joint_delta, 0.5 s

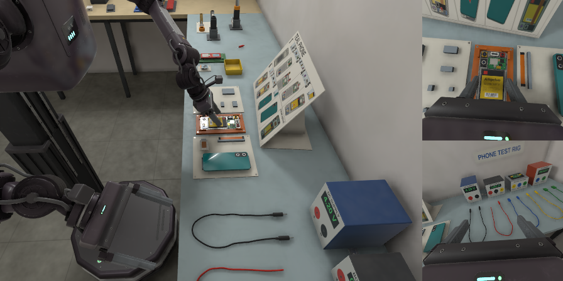R joints 1 102 -93 139 74 -22 -117, 322 -385 222, 88 -15 -46, -20 -98 -7, 110. L joints 48 47 -89 103 -29 -52 -67, 479 149 37, 51 0 -86, -1 -100 0, 61. Torso joints 816. Base. Camera 412 -585 681, 4 69 -73, 100 -5 0

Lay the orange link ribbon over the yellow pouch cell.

L544532430512619596325549 B500500500
